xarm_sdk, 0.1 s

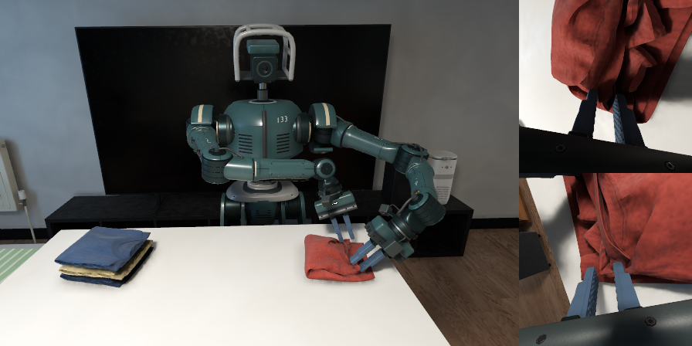R 390 225 889, 28 32 -91, -8 -93 -35, 21. L 519 221 889, -8 -66 -74, 9 74 -67, 20. Base. Camera 1196 -48 1373, -94 3 -33, 3 100 -1
right.set_servo_cartesian([390.0, 224.6, 889.1, -158.8, -13.5, -9.9])
right.set_gripper_position(159)
left.set_servo_cartesian([518.6, 220.7, 888.9, -138.0, -0.2, 173.0])
left.set_gripper_position(157)
base.move(0.0, 0.0, 0.0)

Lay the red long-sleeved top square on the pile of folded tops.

right.set_servo_cartesian([389.8, 226.2, 889.9, -158.7, -13.5, -9.9])
right.set_gripper_position(166)
left.set_servo_cartesian([519.2, 222.0, 890.1, -137.9, -0.1, 173.0])
base.move(-0.2, 0.1, 0.0)
